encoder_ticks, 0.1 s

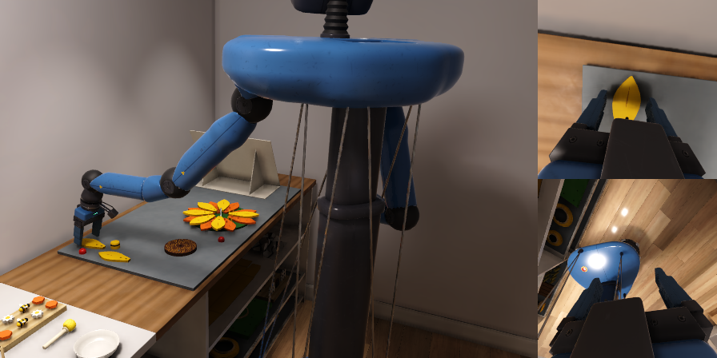R joints 0 -32 128 0 -96 0, 240 -215 768, 0 0 -100, 0 -100 0, 94. L joints 46 36 53 1 -75 -6, 508 657 791, 18 16 -97, 65 -76 0, 70. Torso joints 657. Base. Camera -1100 683 1527, 87 -39 -32, -40 -92 4
2045,1685,3506,2048,953,2050,94,2576,2460,2649,2063,1195,1980,70,657,0,0,2048

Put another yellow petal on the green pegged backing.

2044,1685,3506,2048,953,2051,94,2575,2464,2621,2063,1219,1980,41,657,0,0,2048
